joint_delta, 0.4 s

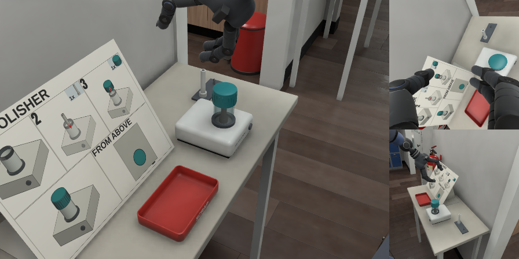R joints 149 6 -99 113 -69 12 -19, 619 205 1173, 65 12 -75, -55 -61 -57, 82, tips 0 -57 177, 15 48 178, -15 48 178. Torso joints 455. Camera -1 685 1566, 61 -48 -63, -62 -78 0

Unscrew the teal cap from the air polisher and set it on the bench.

R457527499474489604675487t500508500i500497499m500497499
